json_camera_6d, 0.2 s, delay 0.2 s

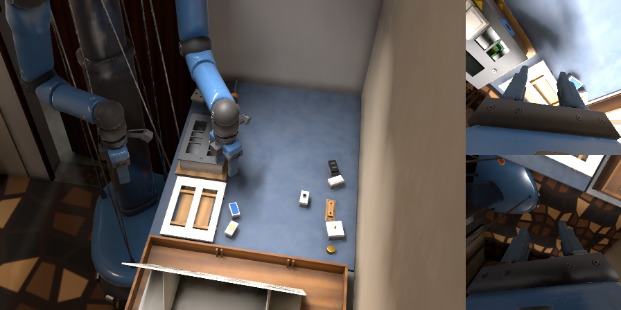R -313 46 1589, 0 66 75, 34 71 -62, 53. L -20 31 1684, 0 65 76, 62 59 -52, 53. Base. Camera 2214, 0 -66 -75
{"right": {"position": [-0.313, 0.046, 1.589], "rotation": [0.941, -0.255, 0.224, 0.339, 0.707, -0.621], "gripper": 0.053}, "left": {"position": [-0.020, 0.031, 1.684], "rotation": [0.786, -0.468, 0.403, 0.618, 0.594, -0.515], "gripper": 0.053}, "base": [0.000, 0.000, 0.000]}

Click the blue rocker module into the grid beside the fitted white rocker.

{"right": {"position": [-0.313, 0.046, 1.589], "rotation": [0.941, -0.255, 0.223, 0.339, 0.707, -0.620], "gripper": 0.053}, "left": {"position": [-0.009, 0.104, 1.636], "rotation": [0.947, -0.245, 0.209, 0.322, 0.713, -0.623], "gripper": 0.053}, "base": [0.000, 0.000, 0.000]}
